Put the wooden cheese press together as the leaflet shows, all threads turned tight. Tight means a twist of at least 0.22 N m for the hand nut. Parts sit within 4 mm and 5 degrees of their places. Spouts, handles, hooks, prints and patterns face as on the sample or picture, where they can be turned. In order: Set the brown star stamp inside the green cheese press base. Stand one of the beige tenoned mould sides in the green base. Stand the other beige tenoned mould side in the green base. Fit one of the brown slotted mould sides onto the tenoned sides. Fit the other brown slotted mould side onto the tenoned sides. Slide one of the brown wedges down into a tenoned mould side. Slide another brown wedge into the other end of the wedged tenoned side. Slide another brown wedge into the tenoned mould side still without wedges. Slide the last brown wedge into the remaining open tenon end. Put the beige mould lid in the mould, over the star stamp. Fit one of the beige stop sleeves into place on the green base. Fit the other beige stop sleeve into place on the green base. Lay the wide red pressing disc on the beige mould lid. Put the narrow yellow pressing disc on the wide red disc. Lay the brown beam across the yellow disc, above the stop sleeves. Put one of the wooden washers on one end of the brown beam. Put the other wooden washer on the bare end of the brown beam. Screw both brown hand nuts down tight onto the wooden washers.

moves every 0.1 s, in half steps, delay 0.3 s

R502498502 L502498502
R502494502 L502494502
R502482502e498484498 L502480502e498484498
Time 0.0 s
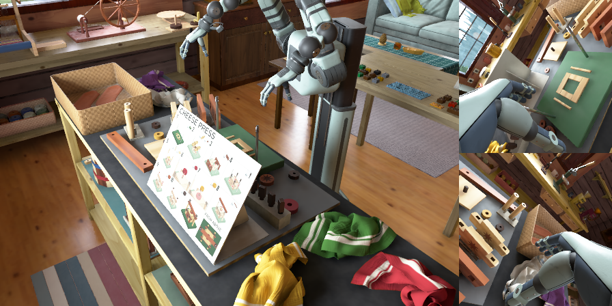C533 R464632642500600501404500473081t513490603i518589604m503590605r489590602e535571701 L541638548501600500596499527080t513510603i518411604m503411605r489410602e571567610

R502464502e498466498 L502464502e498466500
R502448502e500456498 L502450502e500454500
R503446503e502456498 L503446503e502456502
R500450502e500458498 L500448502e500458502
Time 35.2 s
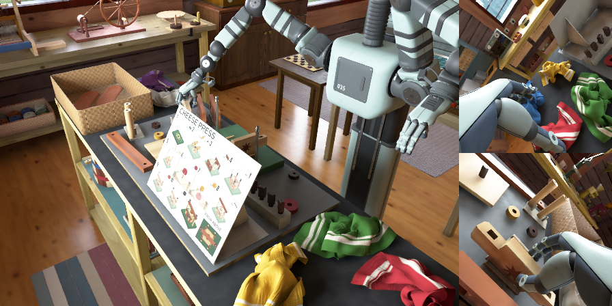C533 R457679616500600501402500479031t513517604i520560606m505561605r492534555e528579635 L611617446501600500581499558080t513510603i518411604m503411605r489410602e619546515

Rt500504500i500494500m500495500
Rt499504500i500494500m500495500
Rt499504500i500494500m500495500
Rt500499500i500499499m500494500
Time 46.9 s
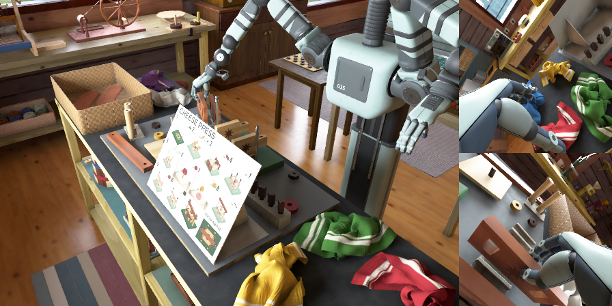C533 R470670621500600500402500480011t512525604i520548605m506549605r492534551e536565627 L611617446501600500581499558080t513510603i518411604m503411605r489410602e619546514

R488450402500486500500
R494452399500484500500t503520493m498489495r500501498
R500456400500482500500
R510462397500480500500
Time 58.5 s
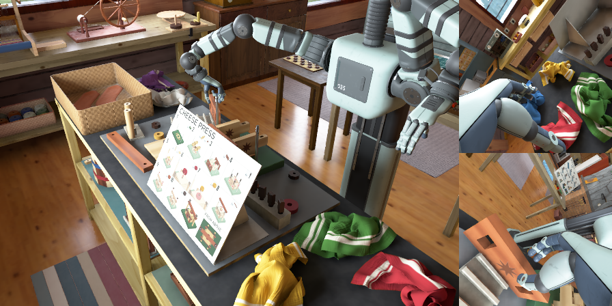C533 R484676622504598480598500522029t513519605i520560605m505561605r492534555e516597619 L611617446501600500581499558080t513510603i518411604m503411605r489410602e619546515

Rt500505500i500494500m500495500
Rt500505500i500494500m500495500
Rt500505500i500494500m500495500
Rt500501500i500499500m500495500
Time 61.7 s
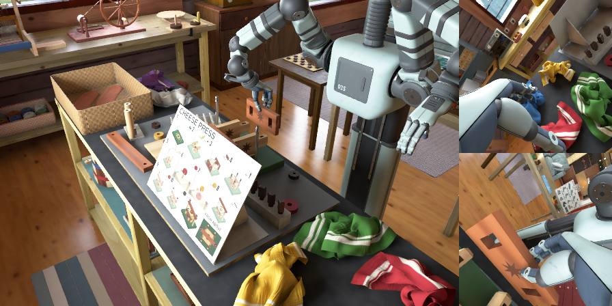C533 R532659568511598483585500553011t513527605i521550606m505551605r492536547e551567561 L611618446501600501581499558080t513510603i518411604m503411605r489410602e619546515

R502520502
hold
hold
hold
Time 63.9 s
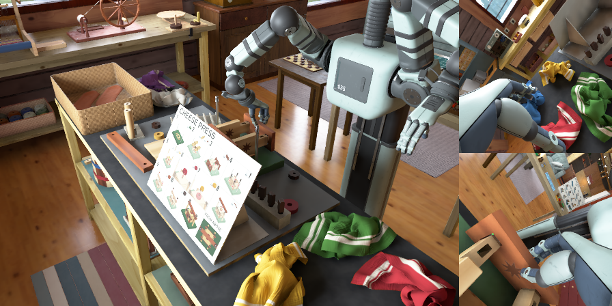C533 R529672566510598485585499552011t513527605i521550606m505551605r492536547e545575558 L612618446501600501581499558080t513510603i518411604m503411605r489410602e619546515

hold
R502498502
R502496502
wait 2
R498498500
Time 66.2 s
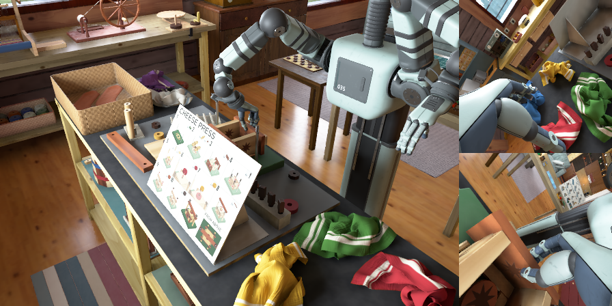C533 R519672560509598484586500552011t513527605i519550606m506551605r492537546e538577564 L611618446501600500581499558080t513510603i518411604m503411605r489410602e619546515

R502498502500498500500t501500500i500501500m501500500
Rt500499500m500501500
R500498502500500500500i499501500
Rt500499500m500501500
R502496502t500497499i500503499m500503499
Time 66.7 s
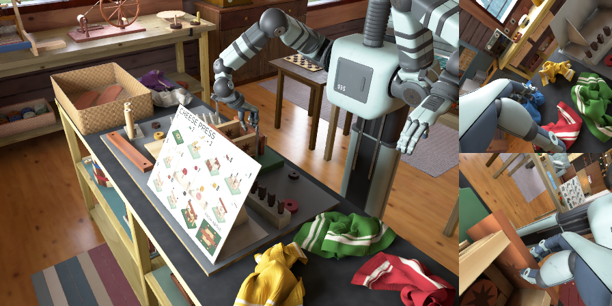C533 R519672560510598484585500552014t513525605i520552606m506552605r492537546e538577564 L611618446501600500581499558080t513510603i518411604m503411605r489410602e619546515

R502476502t500494499i500507499m500507499r500499503
R502456502t500494500r500499504
R502444502500504500500t500496500m500504500r500499504
R504446499500510500500r500499505
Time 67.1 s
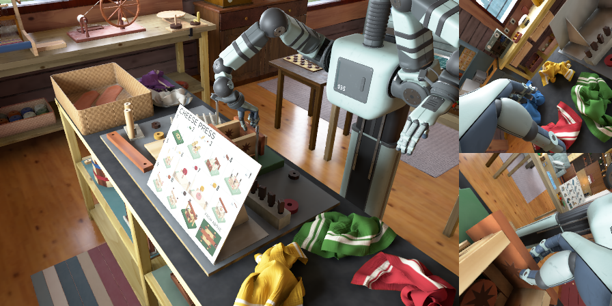C533 R519670560510598484585500552020t513523604i519555605m506555605r492536547e538576565 L611618446501600501581499558080t513510603i518411604m503411605r489410602e619546515

R504460489500516500500i501500500r500499504
R503482479502524500500r500499504
R502498465502534502500m499500500
R505504456502542502500
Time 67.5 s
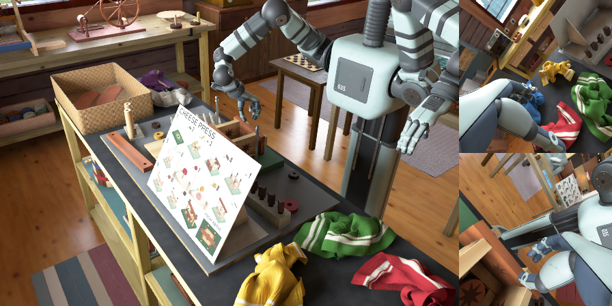C533 R520660559508598484589500547028t513519604i519560605m506559605r492535553e539569571 L612618446501600500581499558080t513510603i518411604m503411605r489410602e619546515

R507508456502538500500
R508510461502530500500
R505506478500518500500
hold
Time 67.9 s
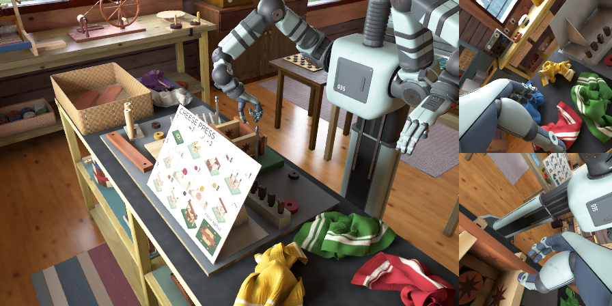C533 R520660552504599484597500525028t513519604i520559605m505559605r492534555e536569575 L611618446501600501581499558080t513510603i518411604m503411605r489410602e619546515

hold
hold
Ri500501501m500499500
Rt500493502i499509502m500491495
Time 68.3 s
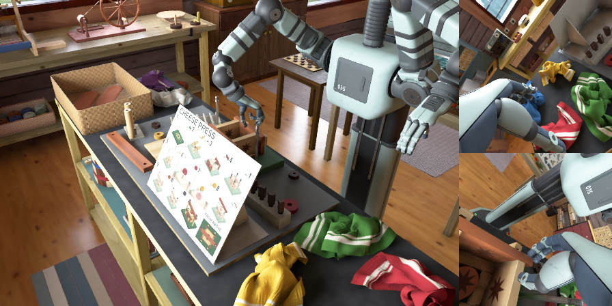C533 R520661547503599484599499514028t513519604i520559605m505559605r492534555e535570576 L611618446501600501581499558080t513510603i518411604m503411605r489410602e619546515

Rt500483501i497519501m499482483
Rt500475499i494525498m500478466
Rt500477498i494521497m501486467
Ri495512497
Rt500493498m500500489
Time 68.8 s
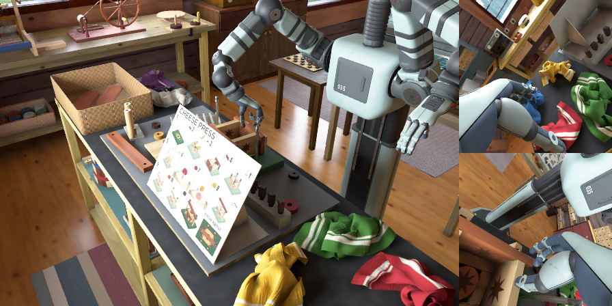C533 R520661548503599484599499514042t513505606i518577607m504541587r492534555e535570576 L611618446501600500581499558080t513510603i518411604m503411605r489410602e619546515

hold
Rm500500497
Rt500499500
Lm500502500
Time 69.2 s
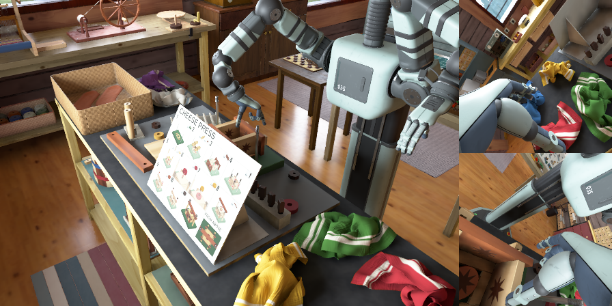C533 R520661548503599484599499514060t513490603i513589604m505537564r492534555e535570576 L611618446501600500581499558080t513510603i518411604m503411605r489410602e619546515

Li498500500m500517498r500511501
Li496500500m500540486r500539494
Li496500500m501548466r501552474
Li497500500m502535461r502542458
Lm502515471r502520460
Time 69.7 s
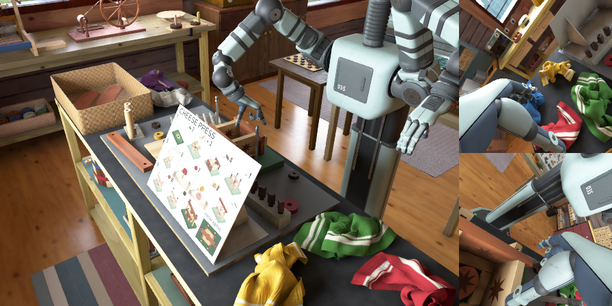C533 R520661548503599484599499514061t513489603i513589604m505536563r492534555e535570576 L611618446501600500581499558080t513510603i517411604m503421605r489416603e619546515

hold
Lm500500496
Rt500501500i500496501 Lt500499500r500500497
R520498489500510502500t500504501i500491501 L485512499500502500500t500496501i500503501
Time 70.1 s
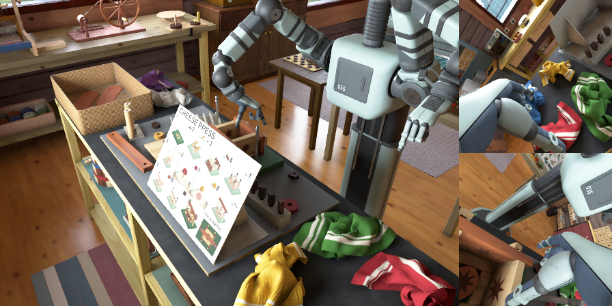C533 R520661548503599484599499514061t513489603i513589604m505536563r492534555e535570576 L611618446501600500581499558060t513510603i513411604m505463565r491466561e619546515

R545494472502524502500t500507501i500488501 L461528498500504500500t500493501i500507501
R566490457504540499500t500509501i500488501 L438548495500508500500t500491501i500510501
R572490447504554499500t500511500i500489500 L421560493500510500500t500489500i500511500
R567492442504562499500t500511500i500489500 L410566493498512502500t500489500i500510500
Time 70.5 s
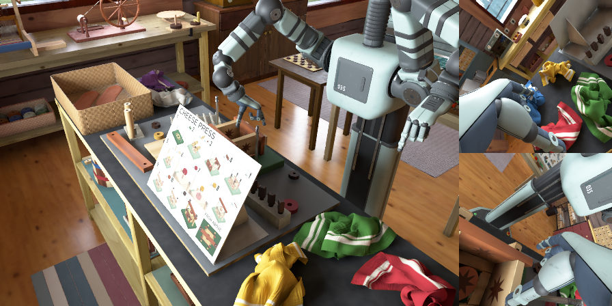C533 R523661546501599485600500509055t513492604i513582605m505536563r492534555e537568575 L609619446501600501582499558058t513508604i513413604m505463563r492466556e617547514

R556492440502562500500t500511500i500489500 L408568494498516502500t500489500i500510500
R541494438502562498500t500511500i500489500 L409570496498518502500t500493500e467528464
R529498436503562497500t500511500i500495500 L409568496500516500500t500494500i500506500e487516462
R521500436503562497500t500510500i500495500 L409566496498516500500i500505500e492516457
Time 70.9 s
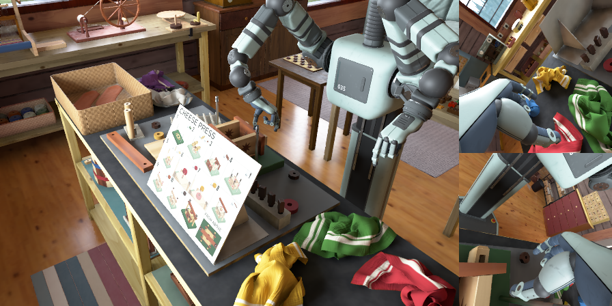C533 R536660534496599488596500471035t513504604i513568605m505536563r492534555e545561574 L592632445501600500586499551038t513496604i513426605m505463563r492466556e606554508

R514502435502562498500t500499500i500498500 L410566493498516502500t500497500
R506502435502562498500t501504499i501491498m500500498r500500499 L410566493498516502500t500497500
R498504437502562498500t500501500i500499500m500500499r500500501 L411566495498514500500t500495500i500506500m500500499
R494504438501562496500t500505500 L423556497498510500500t500501500i499500500
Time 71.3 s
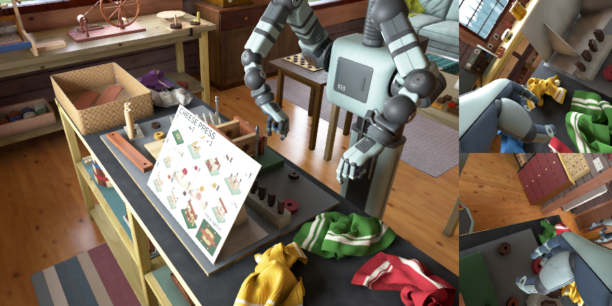C533 R541660523494600493577500436021t513515605i513561605m505536563r492534555e549559573 L575645444501600500591499541028t513489604i513433605m505463563r492466556e604557502

R492506436501562496500t500504500i500499500r500500501 L438546497500506500500t500499500i500501500
R488506437499562496500t499500500i500501500m500500501e508512480 L465526500500504500500i500498500
R484508436499562496500t500501500i499500500e500516482 L488510501
R477508435499562496500i500502500e493522477
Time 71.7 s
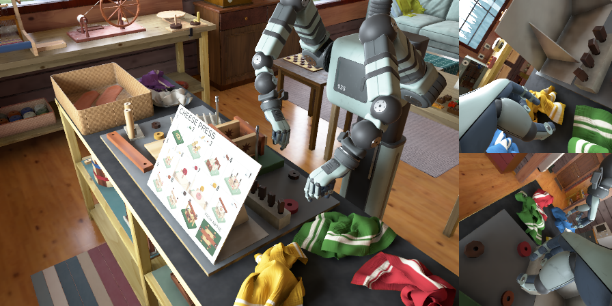C533 R541661507494600498536500407016t513518604i513558605m505536562r492534556e555559566 L555660442500600500595500531023t513486604i513437605m505463562r492466556e595569494

R475510434499562496500t500501500i500501500e488530472
R468514429499564496500e477544468
R459518427499564496500e479556460
R457518434499554496500e480562457
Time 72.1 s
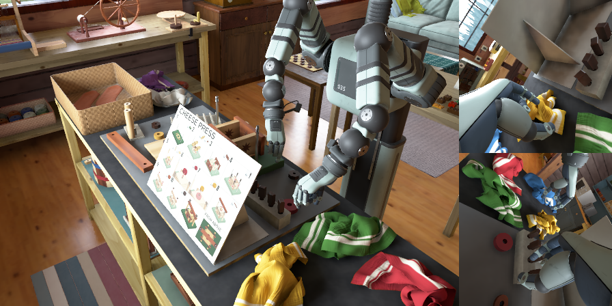C533 R537663495496600500499500400015t513520604i513558605m505536562r492534556e555562563 L552662442500600500595500530023t513486604i513436605m505463562r492466556e594570494

R461518443498542498500e485562458
R474512465498526500500e490546472
R489504488
hold
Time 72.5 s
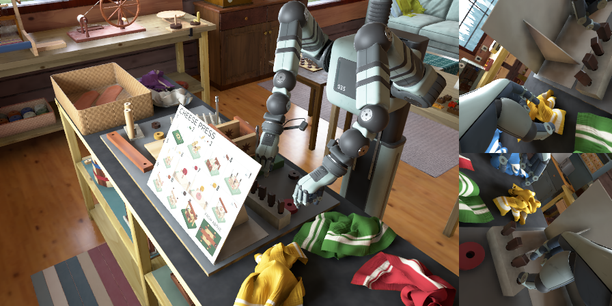C533 R528667478500600501453501412015t513520604i513558605m505536562r492534556e551575554 L552663442500600500595500530023t513486604i513436605m505463562r492466556e594570494

hold
hold
L500498502
hold
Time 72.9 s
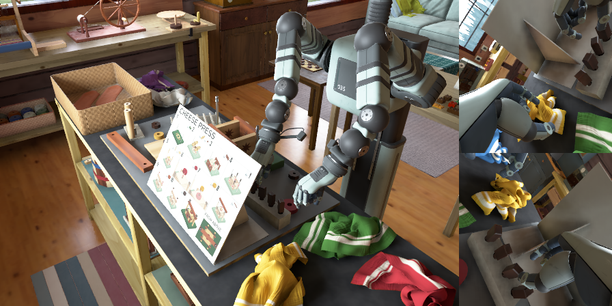C533 R526668475500600500447500415015t513520604i513558605m505536562r492534556e550577553 L552662442500600500595500530023t513486604i513436605m505463562r492466556e594570494

R499500504 L501496504
hold
R501500504
hold
hold
